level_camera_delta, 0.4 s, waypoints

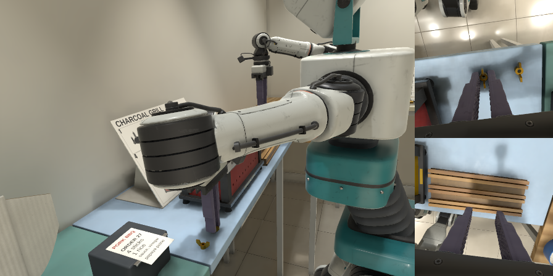R 217 221 1175, 0 100 0, 45 0 90, 41. L -19 407 604, 0 100 0, -43 0 -90, 15. Base. Camera 1279, -2 29 96, 100 8 0

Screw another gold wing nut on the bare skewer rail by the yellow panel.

L499500500500500500485 B500500500
